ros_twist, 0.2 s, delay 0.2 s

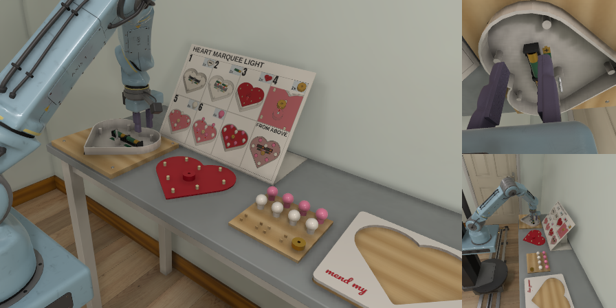R 536 166 879, 0 0 -100, -100 -3 0, 32. Base. Camera -73 -570 1303, 73 50 -47, 60 -80 6

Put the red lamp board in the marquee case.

twist: {linear: {x: -0.037, y: -0.233, z: 0.002}, angular: {x: 0.00, y: -0.02, z: 0.19}}
gripper: {position: 0.037}
cmd_vel: {linear: {x: 0.000, y: 0.000}, angular: {z: 0.00}}
